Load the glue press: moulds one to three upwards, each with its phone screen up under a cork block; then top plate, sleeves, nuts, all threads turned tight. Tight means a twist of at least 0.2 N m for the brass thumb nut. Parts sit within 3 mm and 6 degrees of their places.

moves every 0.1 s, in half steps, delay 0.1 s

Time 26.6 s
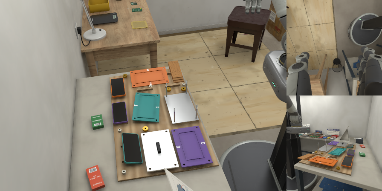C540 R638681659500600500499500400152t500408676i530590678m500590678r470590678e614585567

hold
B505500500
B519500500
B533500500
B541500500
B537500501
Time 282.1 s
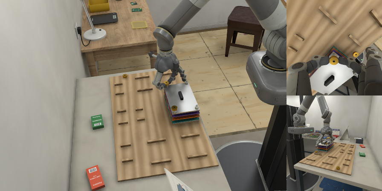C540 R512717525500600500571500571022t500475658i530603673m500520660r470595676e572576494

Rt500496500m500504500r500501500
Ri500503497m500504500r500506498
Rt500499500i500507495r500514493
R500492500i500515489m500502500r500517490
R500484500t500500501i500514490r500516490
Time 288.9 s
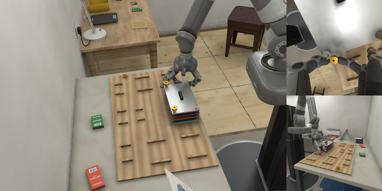C540 R534728539498600501403498526019t500476657i530607671m500519660r470604672e579572519

R501420479499514496500i500497502r500493503
R501432473499518496500i500499500r500494503
R503452470500522498500i500498501
R503476470500520498500
R502496475500516498500i500497502m500492496
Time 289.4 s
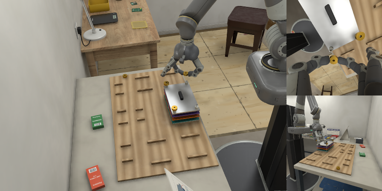C540 R535709533499600500408499540019t500476657i530604673m500519660r470595676e595563512

R500510485500510498500
R500516494
R500514498498502500500i500500499
R500510500
Ri500500499
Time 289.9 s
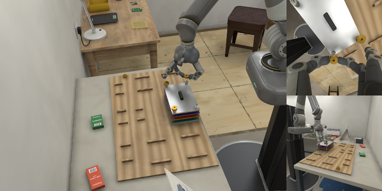C540 R535711529500600500412500548019t500476657i530601674m500519660r470595676e594564511

R500502500i500496502
Ri500494503
hold
hold
hold
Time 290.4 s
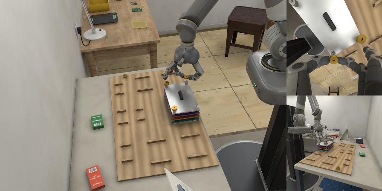C540 R535711529500600500412500548019t500476657i530595676m500519660r470595676e593564511

hold
R500502500
R502504500
R502506500
R502508500501500498500
R502508500
R500510498500500500500
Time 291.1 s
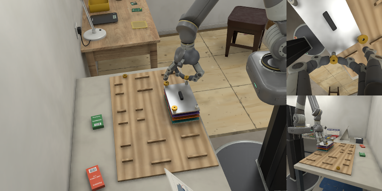C540 R536713529500600500412500548019t500476657i530595676m500519660r470595676e592565511

R500510500
R500510500
R500508500
R500506500
R500504500
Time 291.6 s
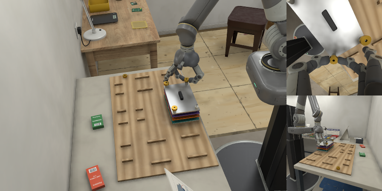C540 R535715529501600500412500548019t500476657i530595676m500519660r470595676e589566511

R500504500
R500504500
R500504500
R500504500
R500500500
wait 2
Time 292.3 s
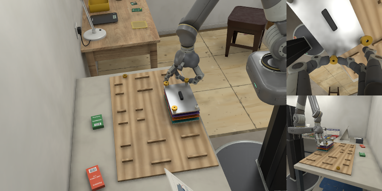C540 R536716529500600500412500548019t500476657i530595676m500518659r470595676e589566511

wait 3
R500500500500542500500
R500500502500584500500
R500502502500596500500
R500502500500596502500
R502500500500598502500
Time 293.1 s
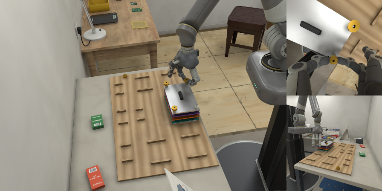C540 R536716529500600500454500589019t500476657i530595676m500518659r470595676e588566508

R502500500500598500500
R500502500500596498500
R500502500500596500500
R500500500500598500500
R500500498500598500500
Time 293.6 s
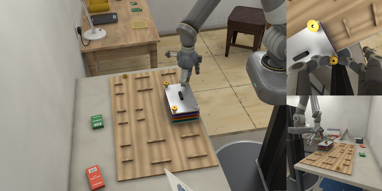C540 R536716529500600500545500589019t500476657i530595676m500518660r470595676e587567502

R500502498500596500500
R500502498500596500500
R500500500502596500500
R500500500502596500500
R500502498500598500500
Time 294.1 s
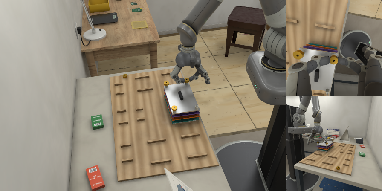C540 R536716529500600500599500516019t500476657i530595676m500518660r470595676e585569493

R498502499500590500500t500504499m500494498
R498500500500556500500t500501499m500498499
Rt500499500m500501500
Rt500497500m500501500
Rt500496500m500503500
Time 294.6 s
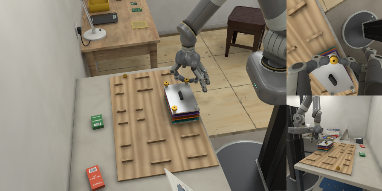C540 R536716529500600500593500463022t500475657i530595676m500520660r470595677e583571485

Rt500495500m500504500
R500502500500500500500t500498500i500514492m500506500r500515492
Ri500519489m500504500r500519489
Ri500520488m500502500r500519489
Ri500517488r500516489
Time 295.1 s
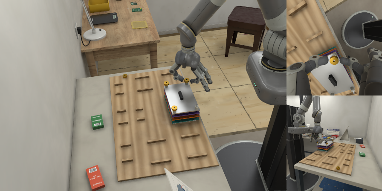C540 R536717529500600500593500464031t500472657i530609668m500526660r470609669e582572485

R500498500500494500500i500511491r500511491
R500500500500456500500i500507494
R500500500500416500500r500505496
R500500502500398500500
R500500502500396500500i500501499
